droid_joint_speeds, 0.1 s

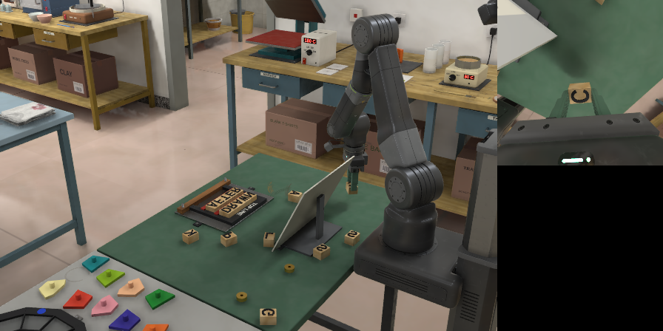R joints 27 36 113 -2 31 -66, 353 -224 85, 1 -2 -100, 66 -76 2, 41. Torso joints 533. Base. Camera -433 1418 1024, 54 -72 -43, -81 -59 -2

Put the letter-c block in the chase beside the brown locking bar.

[-0.62, 0.13, -0.32, -0.12, 0.11, 1.93, 0.73, 0.000, 0.000, 0.000, 0.00]
